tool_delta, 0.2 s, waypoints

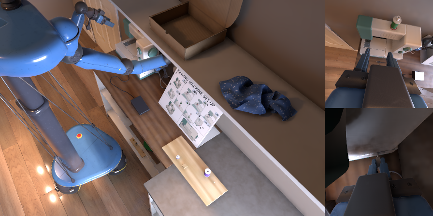R -39 1329 1319, -28 87 41, 83 0 55, 13. L -343 1008 1434, 58 71 39, 55 0 -83, 50. Base. Camera 2168, 0 81 59, 100 0 0

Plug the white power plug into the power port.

R505500504500501499487 L500499500500501500499 B500500500
